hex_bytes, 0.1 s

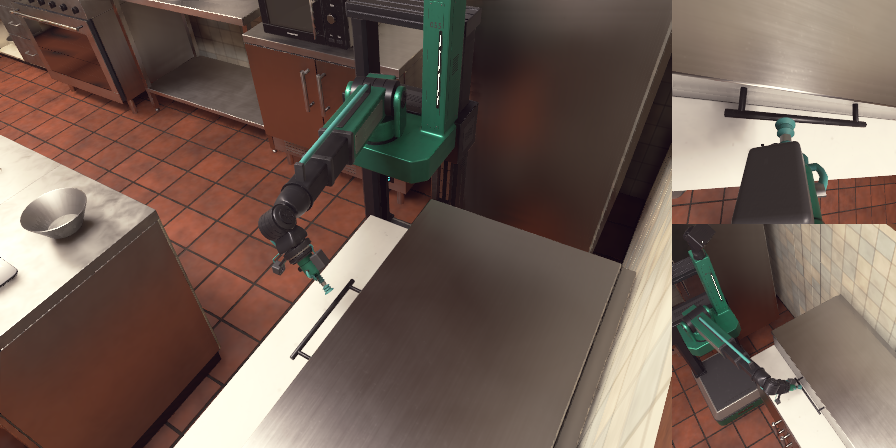R -108 912 712, 53 68 -51, -30 -41 -86, 40. Camera 1121, -7 70 71, 99 10 0

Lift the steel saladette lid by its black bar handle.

73382E8187A3878871000
